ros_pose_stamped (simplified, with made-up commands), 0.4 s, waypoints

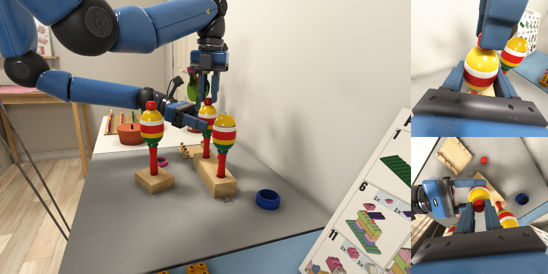R 559 67 225, 0 0 -100, 83 -55 0, 23. L 562 65 152, 71 -68 -19, -69 -72 -1, 58. Base. Camera 347 -536 339, 31 89 -34, 95 -31 4
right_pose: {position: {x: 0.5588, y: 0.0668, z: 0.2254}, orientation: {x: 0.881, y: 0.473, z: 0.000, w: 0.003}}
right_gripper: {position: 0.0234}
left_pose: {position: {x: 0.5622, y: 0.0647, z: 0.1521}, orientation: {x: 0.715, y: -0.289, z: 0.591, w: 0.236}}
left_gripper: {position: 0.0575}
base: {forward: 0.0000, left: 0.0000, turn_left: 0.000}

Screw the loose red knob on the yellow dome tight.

right_pose: {position: {x: 0.5577, y: 0.0675, z: 0.2250}, orientation: {x: 0.923, y: 0.384, z: 0.000, w: 0.003}}
right_gripper: {position: 0.0196}
left_pose: {position: {x: 0.5637, y: 0.0645, z: 0.1526}, orientation: {x: 0.716, y: -0.285, z: 0.593, w: 0.233}}
left_gripper: {position: 0.0452}
